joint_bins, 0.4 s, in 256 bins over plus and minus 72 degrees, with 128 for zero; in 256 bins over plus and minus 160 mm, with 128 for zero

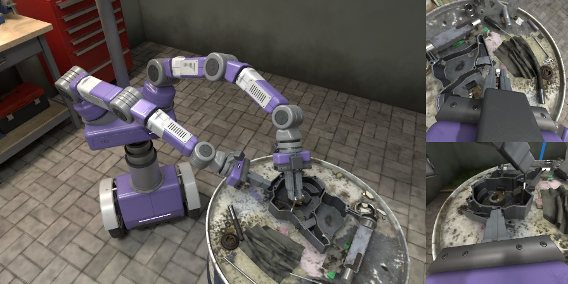R joints -38 88 -3 38 82 14 78, 603 394 59, 47 80 -36, 86 -51 0, 0. L joints 26 51 7 43 1 44 -42, 701 433 118, 66 -9 -74, -16 -99 -2, 11. Torso joints 167. Camera 1118 71 804, -70 20 -69, 28 96 0

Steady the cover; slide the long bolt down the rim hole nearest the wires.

128 128 128 128 128 128 128 0 129 128 128 130 128 125 127 1 128
